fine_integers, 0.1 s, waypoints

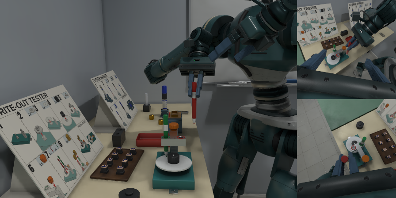R 343 12 254, 41 39 -82, 69 -72 0, 13. L 321 133 370, 24 -76 -61, -97 -25 -6, 110. Base. Camera 804 661 402, -41 -89 -20, -90 43 -3
34265,1216,25371,-26001,-10475,-8116,1306,32129,13261,37011,19090,-15221,9992,11000,0,0,0

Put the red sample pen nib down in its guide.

37138,1996,25298,-25995,-10471,-8002,0,32152,13268,37003,19090,-15219,9990,11000,-37,33,-2
